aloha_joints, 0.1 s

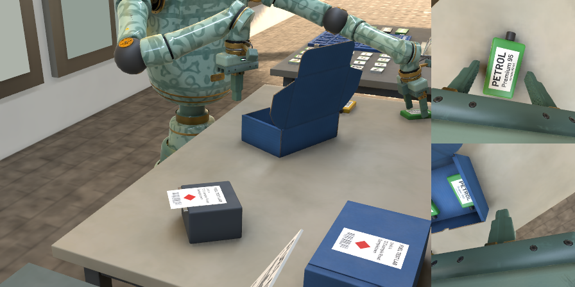R joints 67 36 -58 111 127 -142 122, 446 -168 167, 0 0 -100, -3 -100 0, 0. L joints 67 39 -63 45 75 -85 96, 608 495 27, 15 30 -94, 90 -44 0, 80. Torso joints 328. Base. Camera 1435 -1025 589, -72 57 -40, 62 78 0
[1.178, 0.683, -1.108, 0.789, 1.305, -1.485, 1.682, 0.72, 1.176, 0.627, -1.017, 1.939, 2.209, -2.477, 2.132, 0.00, 0.328, 0.000, 0.000, 0.000]

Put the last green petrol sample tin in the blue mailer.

[1.174, 0.670, -1.110, 0.755, 1.287, -1.451, 1.649, 0.46, 1.176, 0.625, -1.018, 1.936, 2.209, -2.477, 2.131, 0.00, 0.328, 0.000, 0.000, 0.000]
